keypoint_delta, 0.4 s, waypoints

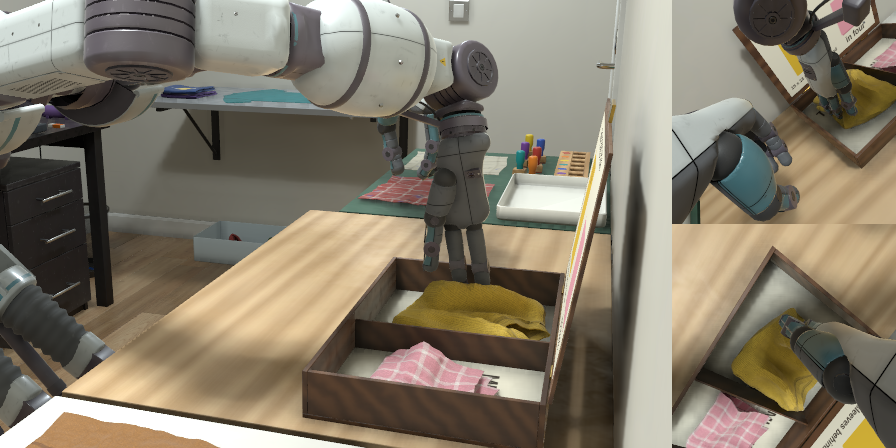R 151 325 1005, -14 52 -84, 32 83 46, 35, tips 73 128 91, 38 178 119, 6 189 126. L 121 263 1286, 0 100 -1, -85 0 53, 28, tips 22 -34 153, 30 -82 154, 5 -82 154. Base. Camera 438, 0 27 96, 100 0 0

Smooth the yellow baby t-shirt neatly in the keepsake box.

R489501502499499499499499499t500500500m500500500 L500500500504500498496500502t500500500i500500500m500500500 B500500500
